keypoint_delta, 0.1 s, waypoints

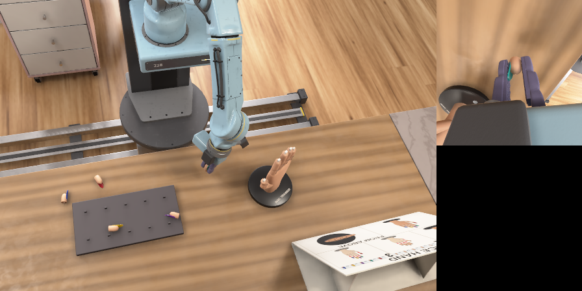R 80 1068 533, -19 96 -19, -68 1 73, 15. Base. Camera 1129, 9 87 49, 100 -10 0

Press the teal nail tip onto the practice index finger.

R551430489488500513508500491 B500499500
